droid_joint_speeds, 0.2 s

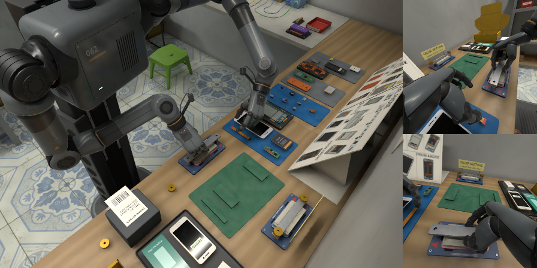R joints -5 6 -66 111 -34 -83 100, 363 97 53, 10 43 -90, 88 -46 -12, 8, tips 15 29 124, 25 62 125, 6 45 64, -14 43 56. L joints 45 87 -72 107 138 -45 -46, 429 264 76, -37 -28 -88, -61 79 0, 38, tips 17 -9 124, 27 -83 125, 6 -44 75, -13 -40 67. Torso joints 750. Base. Camera 682 -429 819, -35 57 -75, 84 54 2

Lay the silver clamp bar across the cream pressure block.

[-0.01, 0.00, 0.00, -0.02, -0.02, 0.01, 0.03, 1.00, 0.007, -0.004, -0.005, 0.000, 0.000, 0.000, 0.000, 0.000, 0.000, 0.000, 0.000, 0.000, 0.00, 0.00, 0.00, -0.01, 0.01, -0.01, -0.01, 0.61, 0.000, 0.000, 0.000, 0.000, 0.000, 0.000, 0.000, 0.000, 0.000, 0.000, 0.000, 0.000, 0.000, 0.000, 0.000, 0.00]
